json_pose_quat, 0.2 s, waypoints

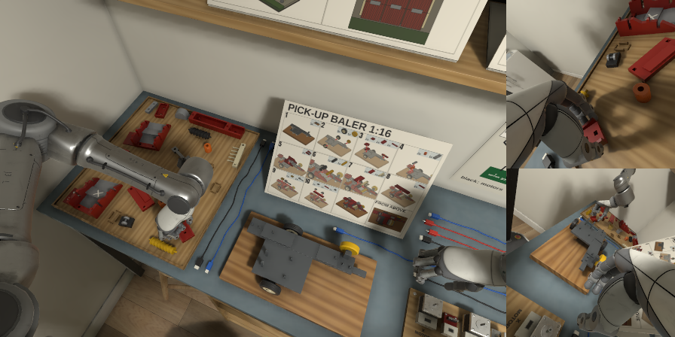R 633 -250 148, 0 1 -100, -23 97 1, 40, tips 14 23 134, 25 79 135, 6 79 135, -11 79 131. L 402 347 28, 12 -4 -99, 95 -30 12, 34, tips 14 -26 134, 26 -76 135, 7 -76 135, -11 -44 65. Base. Camera 274 -42 852, 42 35 -84, 61 -79 -2
{"right": {"position": [0.633, -0.250, 0.148], "rotation": [0.001, -0.117, 0.993, 0.004], "gripper": 0.040, "thumb": [0.014, 0.023, 0.134], "index": [0.025, 0.079, 0.135], "middle": [0.006, 0.079, 0.135], "ring": [-0.011, 0.079, 0.131]}, "left": {"position": [0.402, 0.347, 0.028], "rotation": [0.050, 0.804, 0.591, 0.037], "gripper": 0.034, "thumb": [0.014, -0.026, 0.134], "index": [0.026, -0.076, 0.135], "middle": [0.007, -0.076, 0.135], "ring": [-0.011, -0.044, 0.065]}, "base": [0.000, 0.000, 0.000]}

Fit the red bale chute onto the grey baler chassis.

{"right": {"position": [0.633, -0.249, 0.149], "ring": [-0.011, 0.080, 0.131]}, "left": {"position": [0.406, 0.341, 0.042], "rotation": [0.048, 0.769, 0.636, 0.039], "gripper": 0.020, "thumb": [0.016, -0.052, 0.127], "index": [0.025, -0.062, 0.132], "middle": [0.007, -0.063, 0.131], "ring": [-0.011, -0.045, 0.062]}}
